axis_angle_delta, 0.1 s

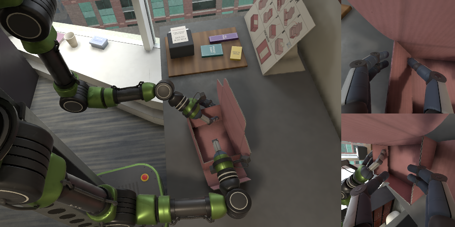R 519 -80 889, 14 76 -63, 17 -65 -74, 39, tips 0 -28 146, 12 28 147, -12 28 147. L 555 104 848, 76 4 -64, 3 -100 -2, 40, tips 0 29 145, 12 -28 147, -12 -28 146. Base. Camera 358 -464 1789, 2 55 -84, 97 -22 -11

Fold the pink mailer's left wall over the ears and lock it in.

right position: -0.2 0.1 -0.8; rotation: 0.75 0.66 0.05 1.0; gripper: 5.3; thumb: 0.0 0.0 0.0; index: 0.0 0.7 0.1; middle: 0.0 1.9 0.1
left position: 0.2 0.1 -0.3; rotation: 0.52 -0.61 0.59 1.7; gripper: 3.9; thumb: 0.0 0.0 0.0; index: 0.0 0.0 0.0; middle: 0.0 0.0 0.0
base: 0.0 0.0 0.0
